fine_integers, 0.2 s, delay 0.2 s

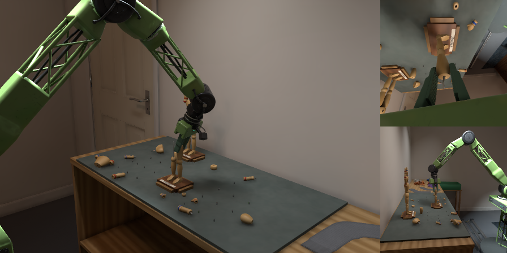R 838 -15 1002, -11 39 -91, -96 -26 0, 27. Base. Camera -25 -1042 1487, 64 71 -28, 75 -67 1
83831,-1465,100193,-22624,17275,4864,2665,0,0,0

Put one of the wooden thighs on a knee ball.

83862,-1463,99779,-22629,17280,4840,0,3,0,0
